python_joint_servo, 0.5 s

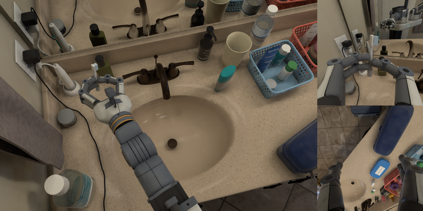R joints -18 107 268 0 -107 -72, 676 38 253, 0 0 -100, 0 100 0, 126, tips 0 -75 146, 12 74 147, -12 74 147. L joints 64 88 21 -1 -8 80, 352 781 238, 43 88 -18, 86 -46 -19, 1, tips 0 10 129, 12 -8 130, -12 -9 130. Torso joints 679. Camera 168 460 859, 31 20 -93, 53 -85 -1
right.servo_j([-0.321, 1.865, 0.268, 0.000, -1.867, -1.251])
right.gripper.move(0.126)
right.move_thumb(0.000, -0.075, 0.146)
right.move_index(0.012, 0.074, 0.147)
right.move_middle(-0.012, 0.074, 0.147)
left.servo_j([1.110, 1.535, 0.021, -0.022, -0.143, 1.398])
left.gripper.move(0.001)
left.move_thumb(0.000, 0.010, 0.129)
left.move_index(0.012, -0.008, 0.130)
left.move_middle(-0.012, -0.009, 0.130)
torso.move(0.679)

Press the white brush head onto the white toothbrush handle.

left.servo_j([1.143, 1.452, 0.079, 0.631, 0.167, 0.878])
left.gripper.move(0.000)
left.move_thumb(0.000, -0.005, 0.119)
left.move_index(0.012, 0.006, 0.120)
left.move_middle(-0.012, 0.005, 0.121)
